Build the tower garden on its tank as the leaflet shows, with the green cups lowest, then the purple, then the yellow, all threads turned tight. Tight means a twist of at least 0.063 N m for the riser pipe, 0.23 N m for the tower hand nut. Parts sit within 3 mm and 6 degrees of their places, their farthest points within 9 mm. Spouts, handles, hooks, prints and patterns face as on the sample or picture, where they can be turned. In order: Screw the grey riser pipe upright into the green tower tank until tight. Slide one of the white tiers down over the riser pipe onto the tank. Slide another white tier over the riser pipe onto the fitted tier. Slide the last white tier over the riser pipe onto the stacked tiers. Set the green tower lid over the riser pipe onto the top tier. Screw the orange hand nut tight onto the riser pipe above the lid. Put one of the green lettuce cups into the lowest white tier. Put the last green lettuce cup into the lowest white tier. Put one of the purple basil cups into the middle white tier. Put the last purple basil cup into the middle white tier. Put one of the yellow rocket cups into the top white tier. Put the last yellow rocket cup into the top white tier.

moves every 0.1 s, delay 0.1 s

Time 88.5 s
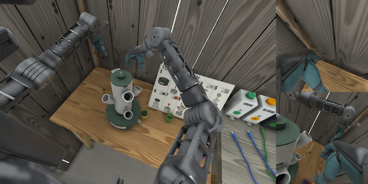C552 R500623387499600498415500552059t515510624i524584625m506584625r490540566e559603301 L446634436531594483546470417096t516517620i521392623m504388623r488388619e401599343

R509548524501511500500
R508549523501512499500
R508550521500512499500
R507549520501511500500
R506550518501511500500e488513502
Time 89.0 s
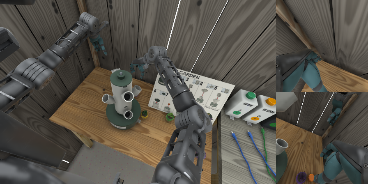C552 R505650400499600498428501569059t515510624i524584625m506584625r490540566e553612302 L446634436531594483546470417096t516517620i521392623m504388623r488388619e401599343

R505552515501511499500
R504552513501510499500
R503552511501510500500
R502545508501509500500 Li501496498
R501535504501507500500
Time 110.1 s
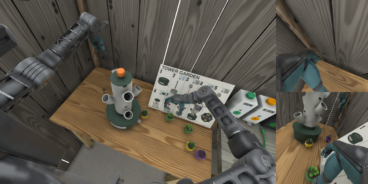C552 R561675349486597482421500561072t515503624i523590625m507591626r490540566e585601261 L446634436531594483546470417096t516517620i521392623m504388623r488388619e401598343

R500516497
R500504500
hold
hold
hold
hold
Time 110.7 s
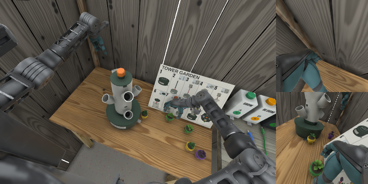C552 R561681348486597481420500561072t515503624i523590625m507591626r490540566e584605262 L446634436531594483546470417096t516517620i521392623m504388623r488388619e401598343

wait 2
R498507498500499500500t500506500i500495500m500495500e500498501
R497514495
R497516494500499500500t500506500i500495500m500495500
R498514495t500505500i500495500m500495500
R499507498t500505500i500495500m500495500
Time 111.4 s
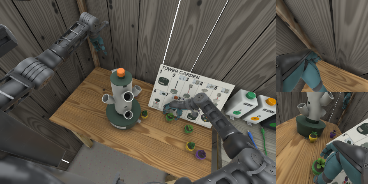C552 R560686346486597480420500560062t515508624i523585625m507586626r490540566e584605262 L446634436531594483546470417096t516517620i521392623m504388623r488388619e401598343

R500502500t500504500i500495500m500495500
Rt500504500i500495500m500494500
Rt500504500i500495500m500494500
Rt500504500i500495500m500494500
Rt500504500i500495500m500494500
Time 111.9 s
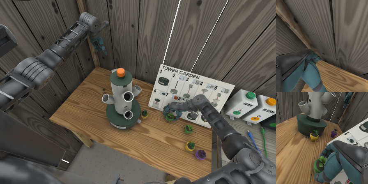C552 R560688346486597480420500559047t515515624i523578625m507577626r490540566e584606262 L446634436531594483546470417096t516517620i521392623m504388623r488388619e401598343

Rt500504500i500495500m500494500
Rt500499500i500495500m500500499
Rt500501500i501500500m500498499
Rt500507499i500499499m500496498
Rt501514498i499497499m499493498r500500497
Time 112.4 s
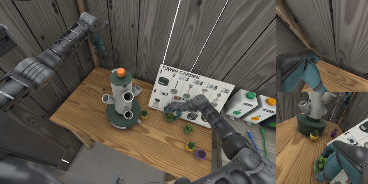C552 R560688346486597480420500559043t515515624i524572626m507574625r490540566e584606262 L446634436531594483546470417096t516517620i521392623m504388623r488388619e401598343

Rt501517497i499494499m499492498
R500497501t501515498r500500497
R497484503499501501500i500493499m500491498r500500497
R492471506498501501500
R480467514496502500500r500500497
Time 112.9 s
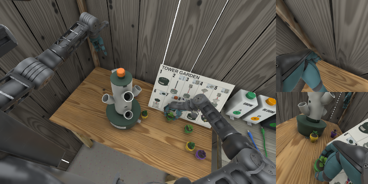C552 R559685346485597480420500560040t516517624i524572625m506573625r490540562e584605262 L446634436531594483546470417096t516517620i521392623m504388623r488388619e401598343

R467470522494503500500
R458475526493504499500i499494499r500501497
R456478526492504499500e489496531
R456480525492503498500e486495534
R455481525493503497500r500501498e484495534
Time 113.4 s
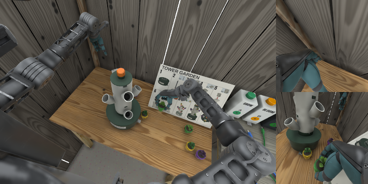C552 R541670356485594470424508564040t515517624i524572625m506573625r490541558e581602272 L446634436531594483546470417096t516517620i521392623m504388623r488388619e401598343

R454482524493504497500e481496536
R454482523492504497500e478494536
R454481523492503496500
R453481522492503495500
R452481521492503494500
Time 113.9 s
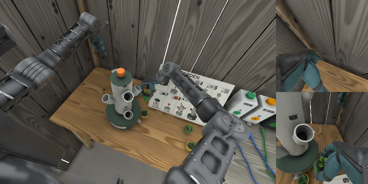C552 R516659369488590457429523566040t515517624i524572625m506573625r490542556e569599291 L446634436531594483546470417096t516517620i521392623m504388623r488388619e401598343

R452481519492503494500
R452480518492503493500e459485535
R452480517492503493500e454483534
R451481515492503492500e449485530
R451485510492503492500e447487526
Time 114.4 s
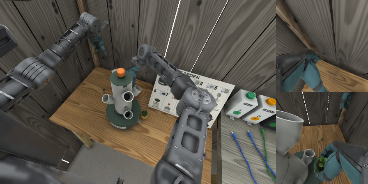C552 R490648379496583444436541565040t515517624i524572625m506573625r490542556e547593311 L446634436531594483546470417096t516517620i521391623m504388623r488388619e401598343

R462496501494502493500e462493516
R476507494496501495500e480499507
R490507494498501497500
R497502498
R500500500
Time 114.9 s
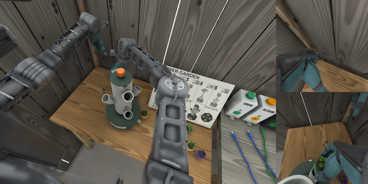C552 R473647379503576435444555562040t515517624i524572625m506573625r490542556e530589318 L446634435531594483546470417096t516517620i521391623m504388623r488388619e401598343

Rt500515498r500501500
R501502499499500500500
R502508496
R503514492499500500500
R504515490
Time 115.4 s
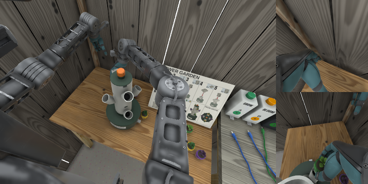C552 R473648378503576435444555562040t515517624i524572625m506573625r490543556e531590318 L446634436531594483546470417096t516517620i521391623m504388623r488388619e401598343

R504514491
R503513492
R502510494
R501505496
hold
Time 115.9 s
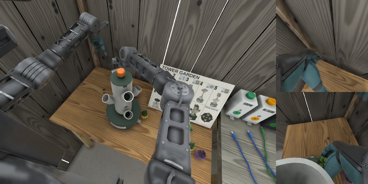C552 R475655373503576435444556562040t515517624i524572625m506573625r490543556e536594315 L446634436531594483546470417096t516517620i521391623m504388623r488388619e401598343

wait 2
R501501499t500508499i499497500m500496499
Rt500499500i500499500m500499500
R500501500t500498500i500502500m500502500
Rt500496500i500504500m500504500
Rt500491500i500512500m500512500r500499502
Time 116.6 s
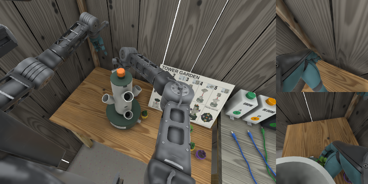C552 R475656374503576435444556562044t515514625i524573625m506574626r490543556e536594315 L446634436531594483546470417096t516517620i521391623m504388623r488388619e401598343

R500498501t500485500i500517500m500516500r500498506
R500487510t500490500i500513500r500497507
R502477519500499500500t500496500r500498506
R516477519503495503500r500500504
R533484511506490506500r500500503
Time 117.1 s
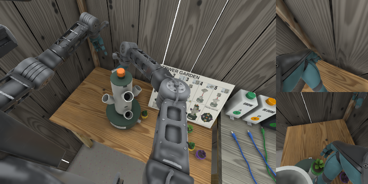C552 R476649379504576435443555561073t515502625i524590626m506591625r490540563e532592317 L446634436531594483546470417096t516517620i521391623m504388623r488388619e401598343

R547495498507488506500e533498489
R550504488507487506500e543501481
R549509483507486506500
R548511480507486506500
R548511479507486506500
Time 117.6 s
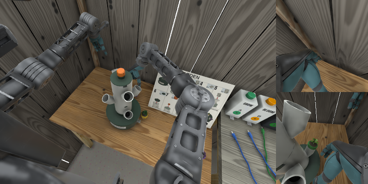C552 R501649376508585447424540551073t515503625i524590626m506591625r490540566e549592310 L446634436531594483546470417096t516517620i521391623m504388623r488388619e401598343

R547511478507486506500
R546511476507486506500e533505469
R546511475507485506500e530503468
R546512474507485506500e526504470
R545511474507485506500
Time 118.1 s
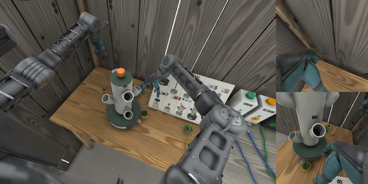C552 R527656364511592463408524533073t515503625i524590626m506591625r490540566e568596293 L446634436531594483546470417096t516517620i521391623m504388623r488388619e401598343

R544511473507485505500
R544511473507484505500
R544512472507484505500
R544512471507484505500 Li500498498
R543513470507484505500e513496474
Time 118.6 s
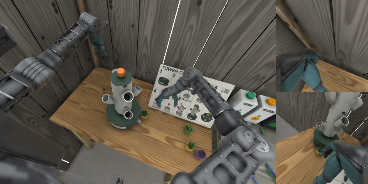C552 R552662349509597479401511507073t515503625i524590626m506591625r490540566e580598276 L446634436531594483546470417096t516517620i521390623m504388623r488388619e401598343

R543513470506484504500
R543514470506484504500
R541516470506484505500
R539519470506484504500
R537522471506484504500
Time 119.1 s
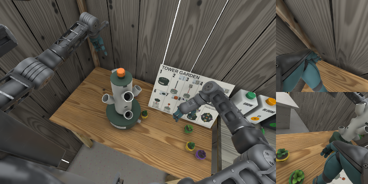C552 R575670333504600493403503478073t515503625i524590626m506591625r490540566e585598263 L446634436531594483546470417096t516517620i521392623m504388623r488388619e401598343

R527525478505487503500
R516525487503490502500
R507516495501494501500
hold
hold
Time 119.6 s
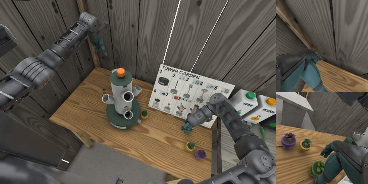C552 R586681325500600500408500460073t515503625i524590626m506591625r490540566e586601260 L446634436531594483546470417096t516517620i521392623m504388623r488388619e401598343

hold
R500508500t500503500i500496500m500495500
R501515500
R501516499t500503500i500496500m500495500
R500513499t500503500i500496500m500495500
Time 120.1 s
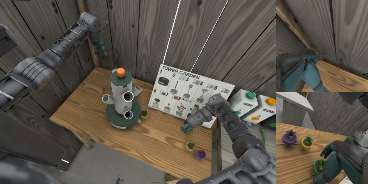C552 R586686325501600499408500460066t515505625i524586626m506586626r490540566e585603261 L446634436531594483546470417096t516517620i521392623m504388623r488388619e401598343

R500508500t500503500i500496500m500495500
Rt500503500i500495500m500495500
Rt500503500i500495500m500495500
Rt500504500i500495500m500495500
Ri500495500m500495500
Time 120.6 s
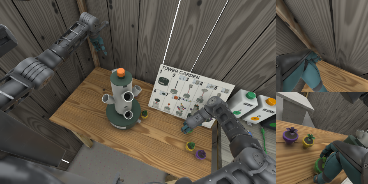C552 R586688325501600499408500460055t515509625i524580626m506579626r490540566e584604262 L446634436531594483546470417096t516517620i521392623m504388623r488388619e401598343

Rt500504500i500495500m500495500
Rt500504500i500495500m500495500
Rt500504500i500494500m500494500
Rt500505500i500494500m500494500
Rt500500499i500494500m500500499
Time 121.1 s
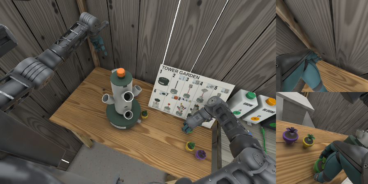C552 R586688325501600499408500460043t515513625i524572626m506572626r490540566e584604262 L446634436531594483546470417096t516517620i521392623m504388623r488388619e401598343

Ri500494500
Rt500505500i500498500m500496499
Rt501512499i499497499m500493499r500501498
Rt501518498i499495498m500491498r500500497
R499498500t501513499i499496499m500494499r500500497
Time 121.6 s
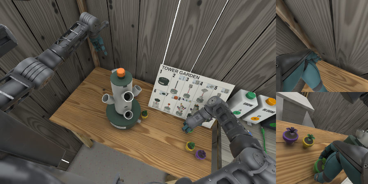C552 R586688325501600499408500460041t515513624i524569626m506570625r490541565e584604262 L446634436531594483546470417096t516517620i521392623m504388623r488388619e401598343

R496486500501499501500r500500497e504490495
R491473501502499501500m500494498r500500497
R478470503503498502500t500511499r500500497
R463474503504496502500t500512498i500494498m500492497r500500497
R454479503505496503500t500514498r500501497
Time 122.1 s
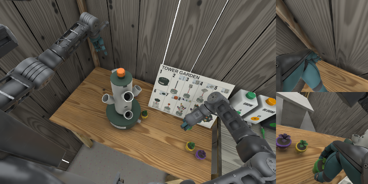C552 R579677326499600503409500457041t515514625i523569626m506571626r490540560e587599258 L447634436531594483546470417096t516517620i521392623m504388623r488388619e401598343

R452482502505496503500t501516497i499493498m500492497
R453483501506496503500t501516498i499494499r500501498
R452483500507496504500r500501499
R452483498507497504500r500501499
R452483497508497504500e502493493
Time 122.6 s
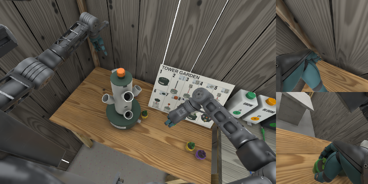C552 R552667327493599515413501451040t515514624i524569625m507570625r490542557e588596252 L446634436531594483546470417096t516517620i521392623m504388623r488388619e401598343

R453483496508496503500e502492494
R454481495509496503500 Li501496498
R454481494509497504500
R454481493510497504500
R454480492511496503500
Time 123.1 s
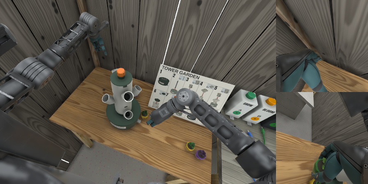C552 R526657325486594530416505446040t515514624i524569625m507570625r490542556e589593249 L446634436531594483546470417096t516517620i521392623m504388623r488388619e401598343

R455479492511496503500
R455479492511497503500
R456482493512497503500
R463490497511497502500
R472498501508498502500
